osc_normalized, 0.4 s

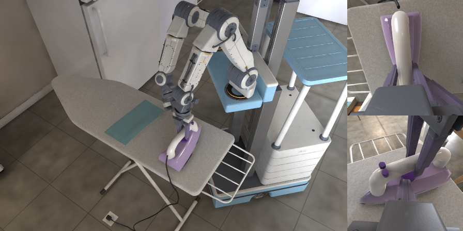R 566 265 985, -19 70 -68, 97 26 0, 0. L 569 311 1002, 0 0 -100, 69 -73 0, 29. Camera 732 1099 2035, -10 -66 -75, -98 19 -3

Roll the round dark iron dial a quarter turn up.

[0.049, -0.128, 0.108, -0.087, -0.025, -0.004, 0.75, -0.100, 0.099, 0.171, 0.000, 0.000, -0.001, 1.00]
